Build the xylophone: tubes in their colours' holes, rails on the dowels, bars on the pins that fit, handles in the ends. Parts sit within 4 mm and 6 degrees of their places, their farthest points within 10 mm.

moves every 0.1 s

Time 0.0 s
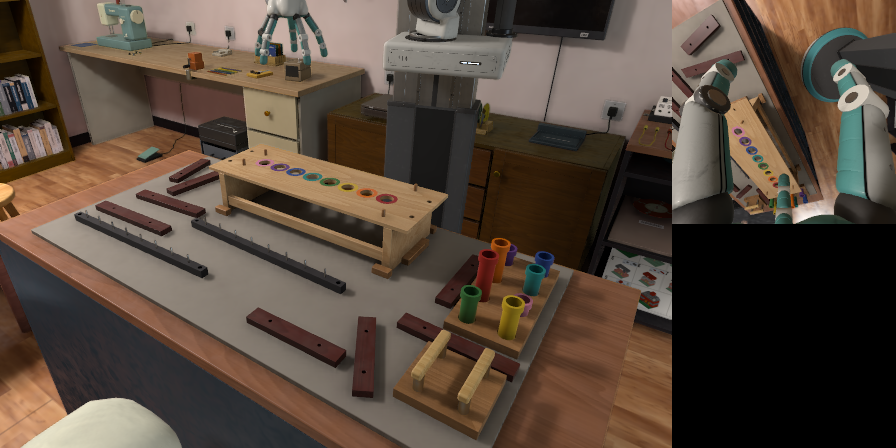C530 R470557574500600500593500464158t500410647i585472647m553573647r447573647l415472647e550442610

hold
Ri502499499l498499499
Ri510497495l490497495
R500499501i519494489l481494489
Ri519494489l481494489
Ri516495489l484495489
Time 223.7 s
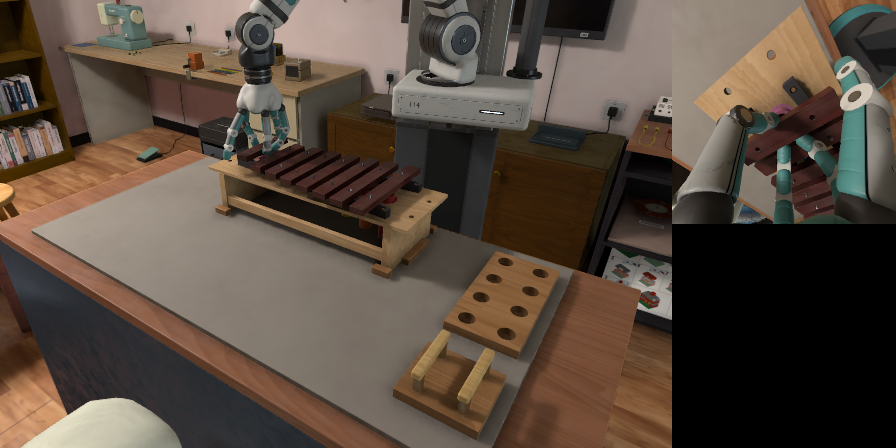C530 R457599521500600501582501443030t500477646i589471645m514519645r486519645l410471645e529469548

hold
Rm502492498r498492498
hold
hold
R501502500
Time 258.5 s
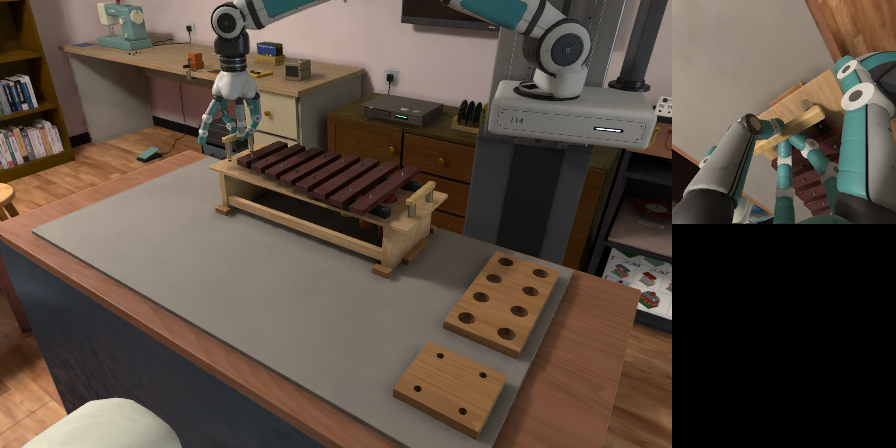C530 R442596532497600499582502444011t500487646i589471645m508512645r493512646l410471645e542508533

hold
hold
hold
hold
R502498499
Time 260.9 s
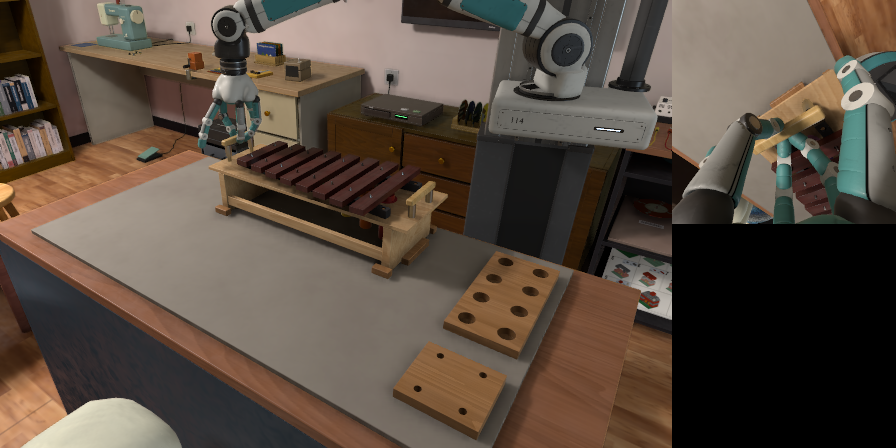C530 R441597531497600499582502443011t500486646i589471645m508511645r492511646l410471645e542509533

R502496500
R502499500
R502504499m506481491r497474486
R501505500
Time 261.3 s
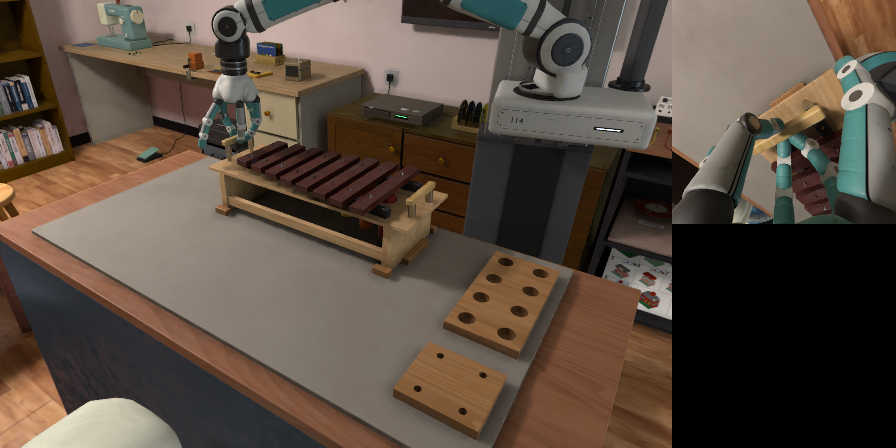C530 R441597531497600500582502443011t500486646i589471645m508511645r492511646l410471645e542508532

hold
R502504500
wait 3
R502505500m506481493
R502507500
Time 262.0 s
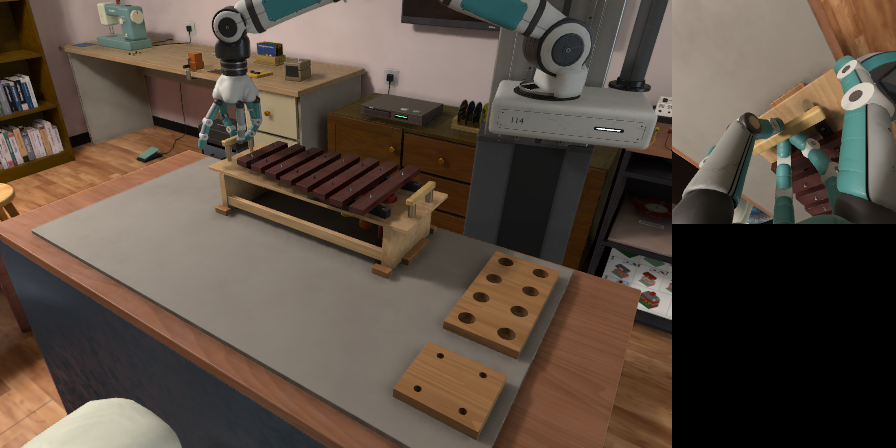C530 R441597531497600500582502443011t500486646i589471645m509511645r492511646l410471645e542508532

R502508500
R502509500
Rt499531476m503480491r497474487
hold
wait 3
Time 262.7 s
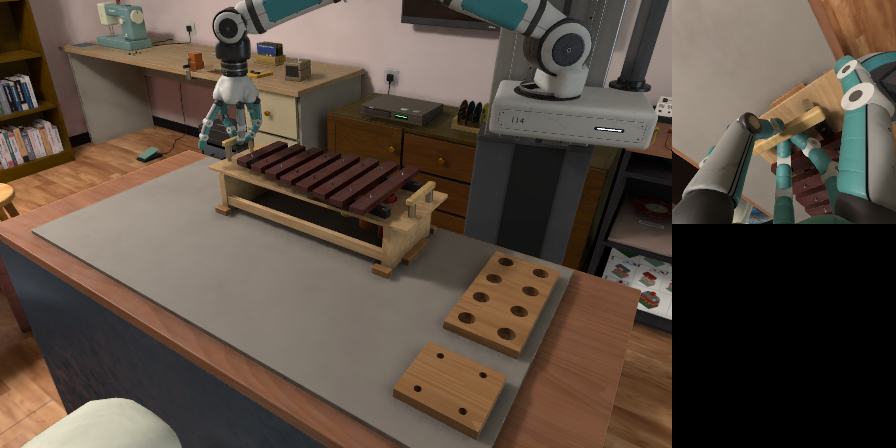C530 R441598531496600499582503443012t500487646i589471645m511511646r492511646l410471645e542509532

R501511500
R501513500
Rt500528480m484482484r515480483
hold
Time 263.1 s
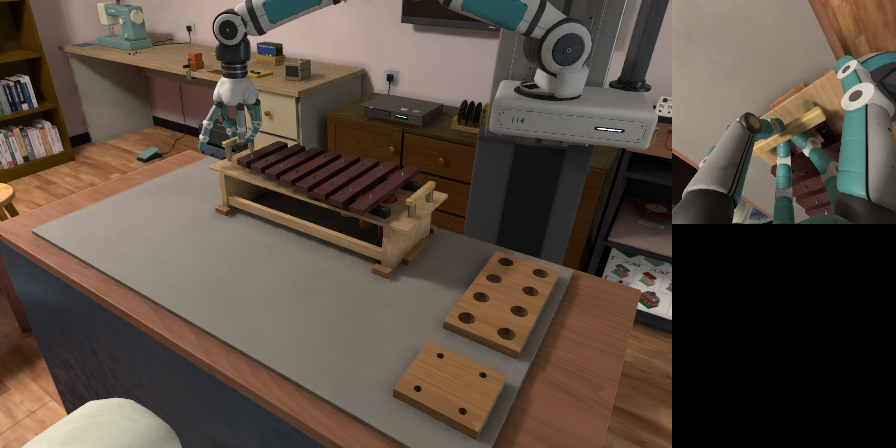C530 R441599531496600499582503443012t500487646i589471645m511511645r492511646l410471645e541509533

hold
Rm490481486r510478484
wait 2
R502503499t500515491m495489494r505488493
R502500499t500501500m499500500r501500500
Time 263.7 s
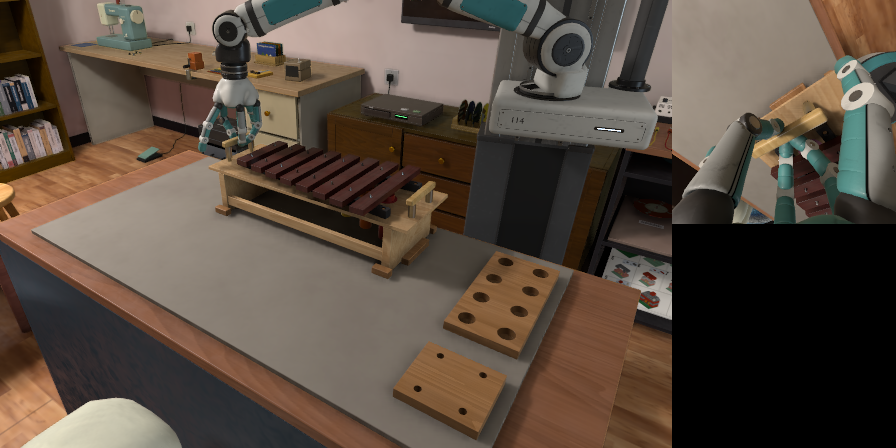C530 R441599532497600500582503443011t500487646i589471645m507512644r495512645l410471645e541510533

R502500499t500499500m500501500r500501500
hold
R502500500t500500499m500500499r500500499
Rt500500499i502499499m501501500r499501500l498500499
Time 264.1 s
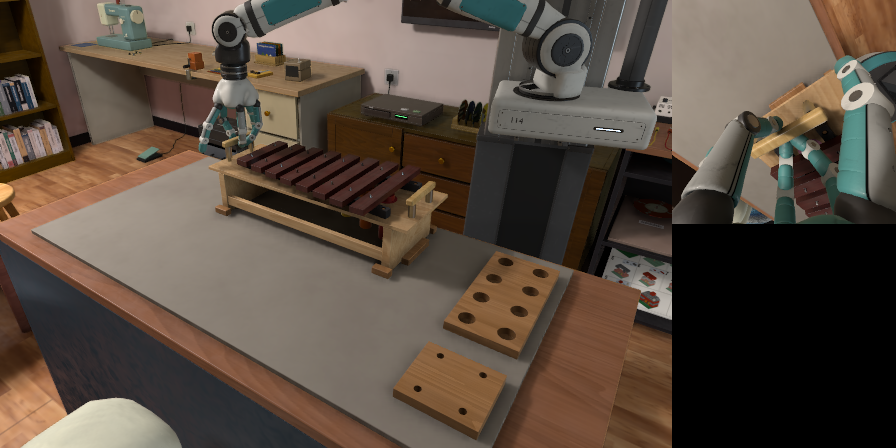C530 R441600531497600500582502443015t500484647i589471645m508513645r494513645l410471645e542509532

Rt500498499m501502500r498502500
R501496500m500501500
R501491500
R501486500i502500499m500499500l499499499
